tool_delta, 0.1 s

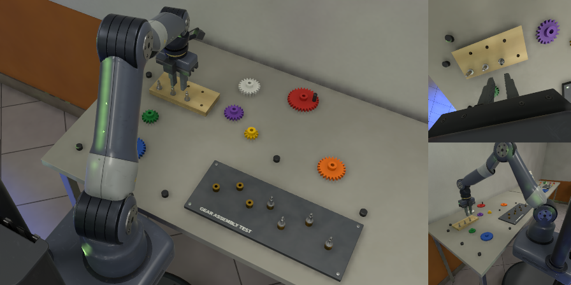R -102 1078 1077, 1 100 0, 86 0 -51, 24. Base. Camera 1177, 0 78 62, 100 0 0

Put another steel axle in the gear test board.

R513470511501500497500 B500500500
